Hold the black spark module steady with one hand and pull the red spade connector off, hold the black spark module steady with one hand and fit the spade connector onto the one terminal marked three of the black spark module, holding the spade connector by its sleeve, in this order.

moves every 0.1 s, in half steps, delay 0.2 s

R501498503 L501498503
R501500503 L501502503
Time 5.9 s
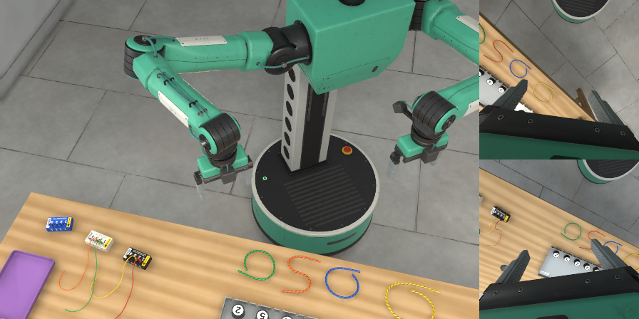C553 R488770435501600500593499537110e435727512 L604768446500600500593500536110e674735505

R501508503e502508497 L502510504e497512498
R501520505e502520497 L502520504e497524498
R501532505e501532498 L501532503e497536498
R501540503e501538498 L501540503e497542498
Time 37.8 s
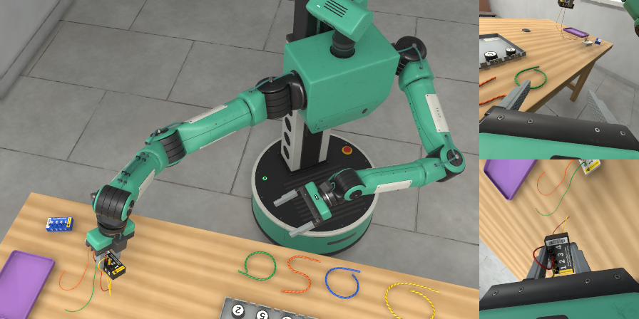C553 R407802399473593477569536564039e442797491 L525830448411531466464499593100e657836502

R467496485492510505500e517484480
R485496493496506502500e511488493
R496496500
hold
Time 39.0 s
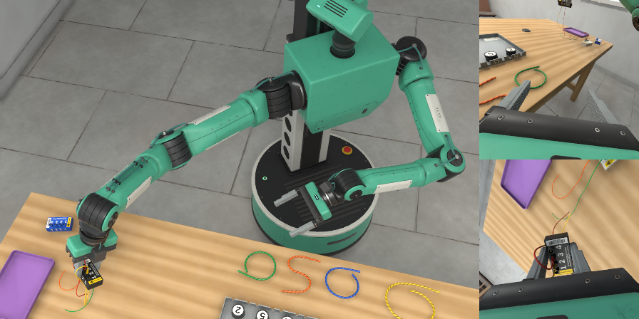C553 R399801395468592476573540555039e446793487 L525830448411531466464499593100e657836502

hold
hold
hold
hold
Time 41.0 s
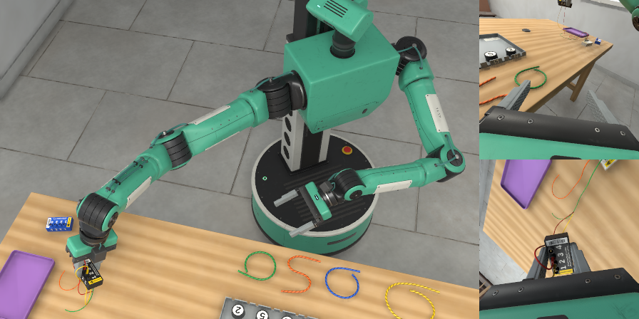C553 R399801395468592476573540555039e446793487 L525830448411531466464499593100e657836502

hold
hold
hold
hold
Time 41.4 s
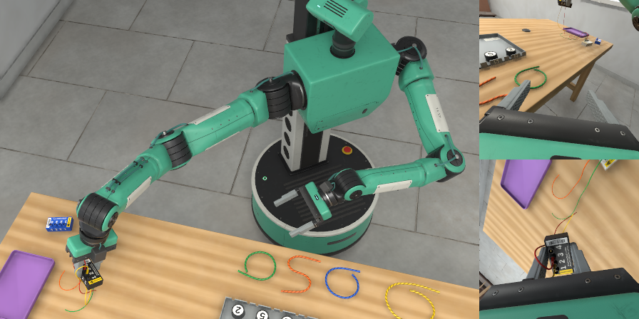C553 R399801395468592476573540555039e446793487 L525830448411531466464499593100e657836502

hold
hold
hold
hold
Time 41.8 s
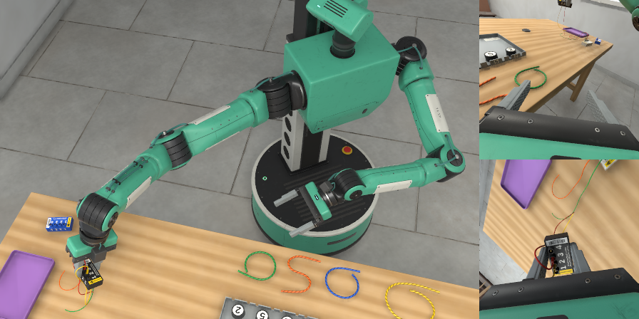C553 R399801395468592476573540555039e446793487 L525830448411531466464499593100e657836502

hold
hold
R505504508
R508512514501498498500
R510526525506494494500
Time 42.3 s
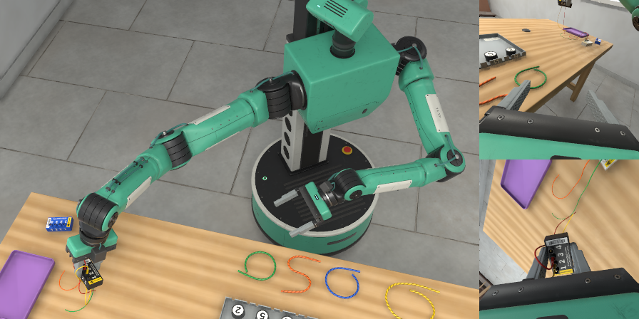C553 R399801395468592476573540555039e446793487 L525830448411531466464499593100e657836502

R515540533510490492500
R520556545513488489500
R525564551514486488500
R526566553516486486500
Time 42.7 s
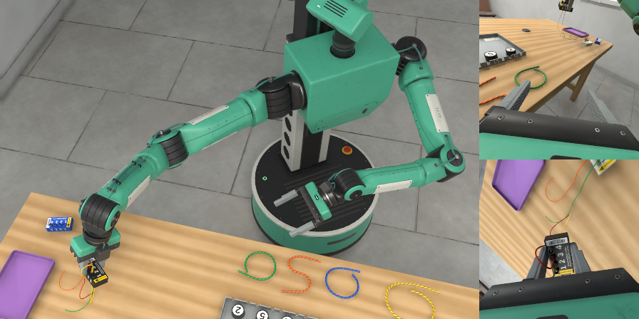C553 R401807399472593478572536560039e442797491 L525830448411531466464499593100e657836502

R527566556514484485500
R527568556514484485500
R525568555515486483500
R526568553515486483500
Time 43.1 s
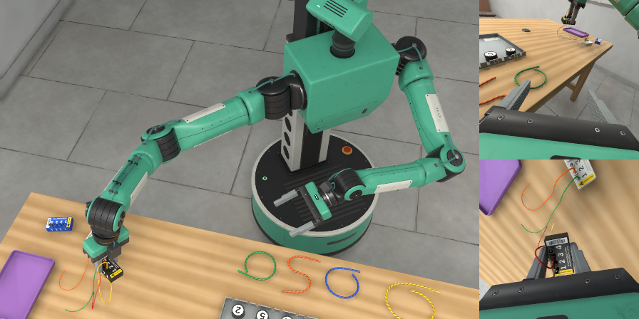C553 R407824410483598487567522571039e433804505 L525830448411531466464499593100e657836502

R527566552514486485500
R523558547511488486500
R520548540510490487500
R513536532506494490500
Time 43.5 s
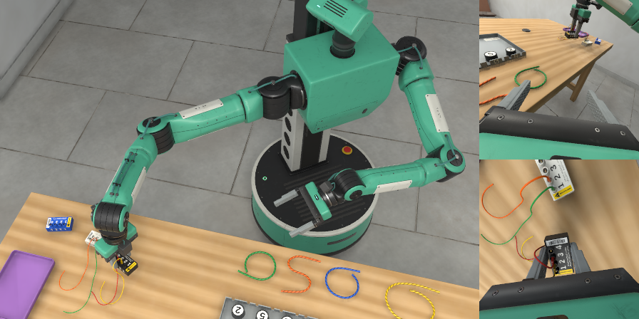C553 R412839421494600496561507579039e429806514 L525830448411531466464499593100e657836502

R511524523503496495500
R507516516
R505512510
R503508507
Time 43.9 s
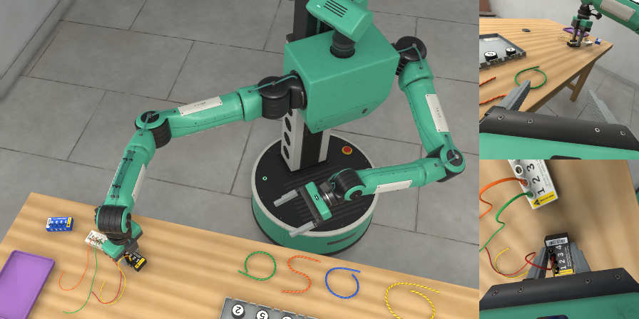C553 R414846427500600500557500582039e427806519 L525830448411531466464499593100e657836502

hold
hold
R501508503500500500500
hold
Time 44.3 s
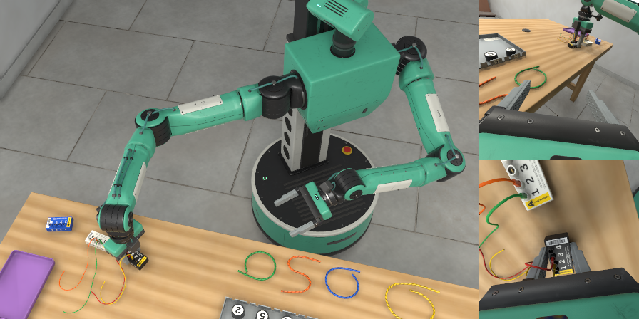C553 R415846427500600500557500582039e427806519 L525830448411531466464499593100e657836502

R501504503
R501500503500500500510
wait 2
R501496503
R501494503
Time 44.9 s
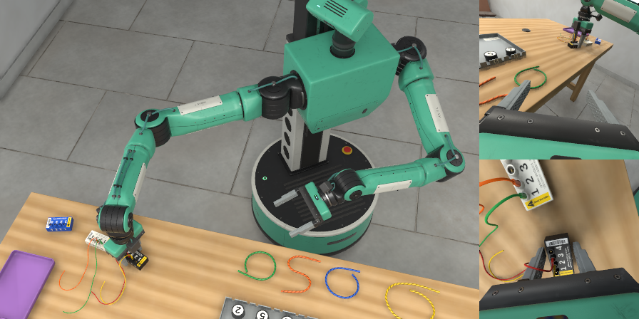C553 R415847427500600500557500582049e427806520 L525830448411531466464499593100e657836501

R502488501
R502478501
R502460501
R501442503
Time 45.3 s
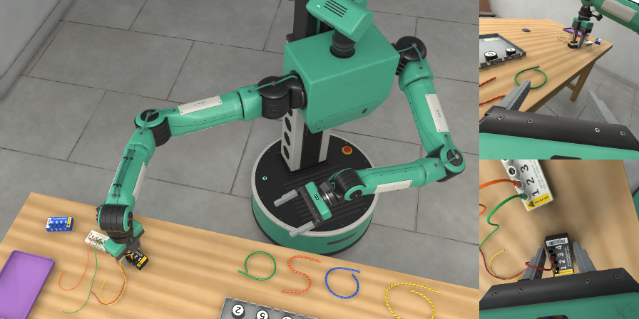C553 R415845427500600500557500582049e427806519 L525830448411531466464499593100e657836502

R501424503
R502420504500500500518
R502442504
R502470504
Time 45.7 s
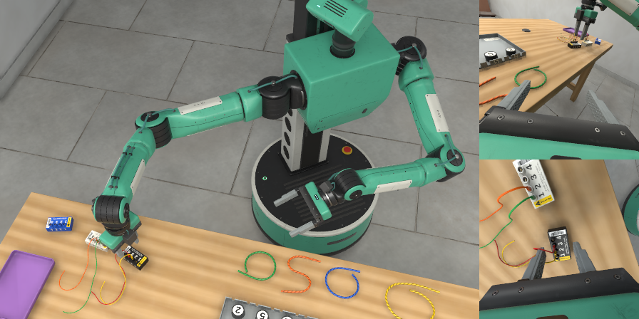C553 R415831427500600500557500582064e428806516 L525830448411531466464499593100e657836502

R502486504
R501490505
R501488505
R501486505
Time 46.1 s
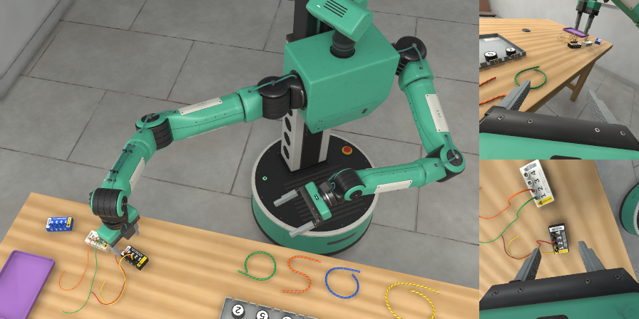C553 R415827428500600500557500582067e429805515 L525830448411531466464499593100e657836502

R502486504
R501488505
R501488505
R501488505
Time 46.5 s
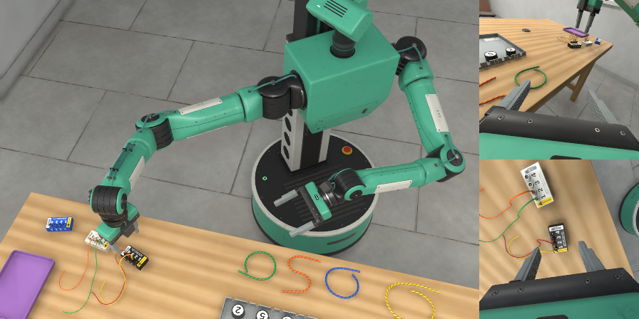C553 R415825428500600500557500582067e429805514 L525830448411531466464499593100e657836502

R502486504
R504486505
R503488507
R500488507
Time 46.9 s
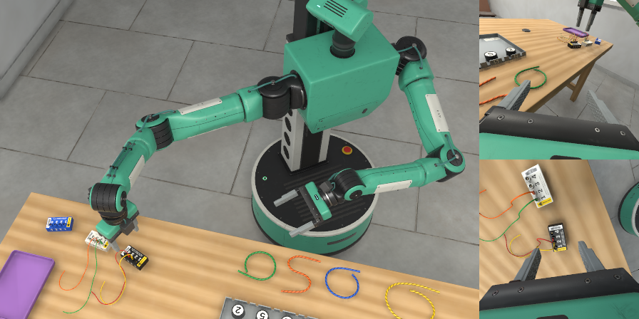C553 R415823429500600500557500582067e429805514 L525830448411531466464499593100e657836502

R499486506e502494497
R501484505e503494495
R504484505500500500517e500482500 Le498500499
R503482507e500478504 Le498500499
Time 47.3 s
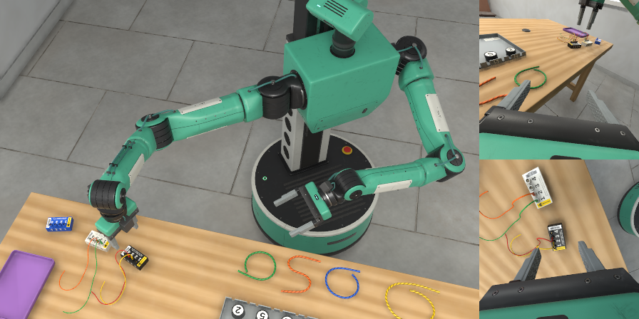C553 R415820430500600500557500582067e429804514 L525830448411531466464499593100e657836502

R505476508e499470506 Le499498497
R507466511e500468507
R509458512e501466505
R511456513499498502506e500458512
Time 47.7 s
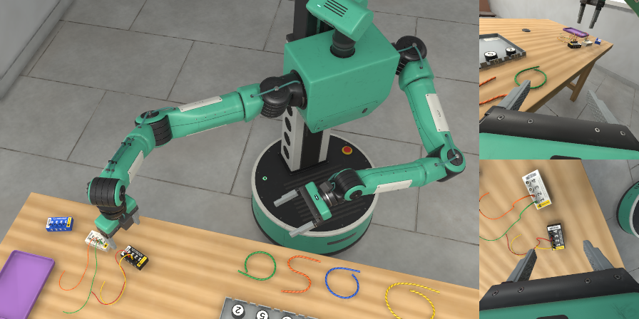C553 R415819431500600501558499582084e428801515 L525830448411531466464499593100e657835501

R509462512e501464510
R507472511e501478503
R505488508e501494503
R501494505
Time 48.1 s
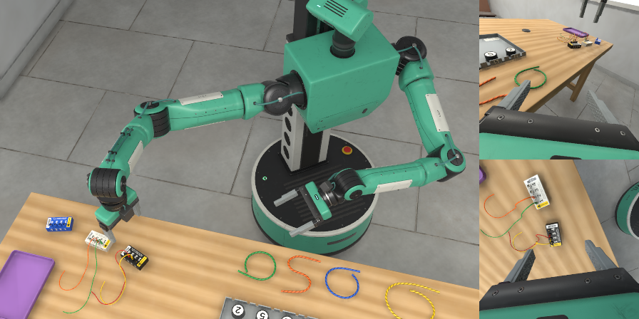C553 R416813433500600500557500582090e428795518 L525830448411531466464499593100e657835501

hold
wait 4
R501498505
hold
R501496505
